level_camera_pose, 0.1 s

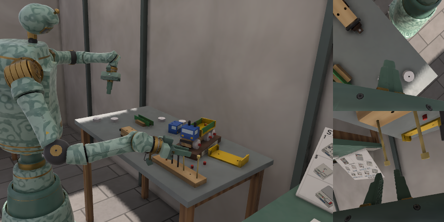R 103 510 1046, 93 29 23, -24 0 97, 23. L -332 436 1671, -8 94 -33, -96 1 27, 0. Base. Camera 658, 1 31 95, 100 -4 0
R526628512593529523476500597023 L417609668492594467404501527000 B500500500

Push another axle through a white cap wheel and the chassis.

R525636512593531518481500598023
